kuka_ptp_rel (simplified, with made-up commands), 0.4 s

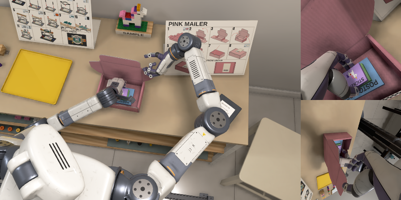R joints 74 34 -72 64 122 -92 159, 604 -111 261, 15 92 -37, -76 -14 -64, 40, tips 15 19 124, 23 74 125, 6 74 125, -10 40 66, -22 39 59. L joints 26 10 -51 96 -4 -82 54, 529 7 43, 2 0 -100, -100 -3 -2, 49, tips 14 -11 124, 24 -76 125, 6 -76 125, -10 -43 56, -22 -42 51. Torso joints 753. Base. Camera 48 -254 1330, 34 8 -94, 23 -97 0

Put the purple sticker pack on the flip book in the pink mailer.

R: PTP_REL {A1 -0.76, A2 -3.18, A3 -0.43, A4 -1.04, A5 -0.77, A6 1.49, A7 1.53}
R: GRIP(40.3)
L: PTP_REL {A1 -0.32, A2 -0.09, A3 -0.14, A4 -1.01, A5 -0.32, A6 1.09, A7 0.25}
L: GRIP(34.7)
